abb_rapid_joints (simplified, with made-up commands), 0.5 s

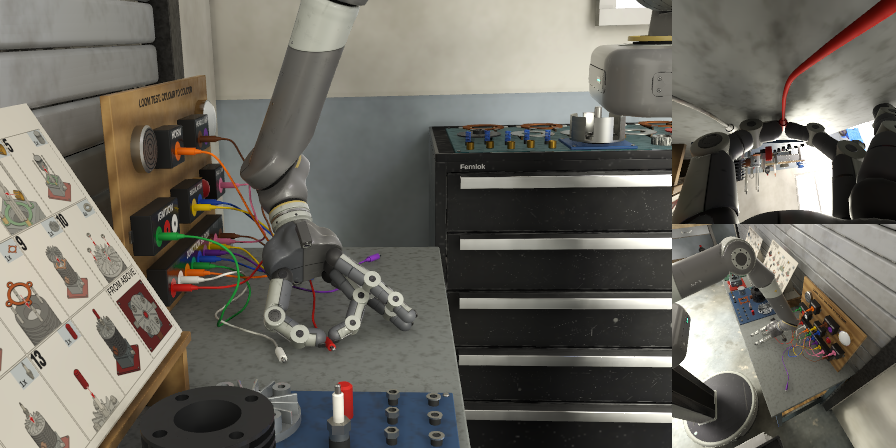R joints -16 73 -13 86 -102 -73 -43, 507 208 11, -40 53 -75, -87 -48 13, 3, tips 0 -15 159, 30 117 163, 0 11 161, -30 108 170. Torso joints 903. Base. Camera 275 1131 411, 22 -94 -24, -97 -22 -3
MoveAbsJ [-16.3,73.2,-13.1,86.3,-101.8,-73.5,-42.6], v10, fine, tool0;
g_MoveTo 2.6;
Set_thumb [0.0,-14.7,158.6];
Set_index [30.3,116.6,163.3];
Set_middle [0.0,11.2,160.8];
Set_ring [-30.3,107.5,170.2];
Set_torso [902.5];
Set_base [0.0,0.0,0.0];

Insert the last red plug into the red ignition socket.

MoveAbsJ [-16.4,69.9,-13.3,88.8,-102.0,-74.1,-42.3], v50, fine, tool0;
g_MoveTo 0.0;
Set_thumb [0.0,8.4,141.8];
Set_index [30.3,100.9,173.4];
Set_middle [0.0,-24.2,131.3];
Set_ring [-30.3,97.8,174.8];
Set_base [-0.1,0.0,0.0];
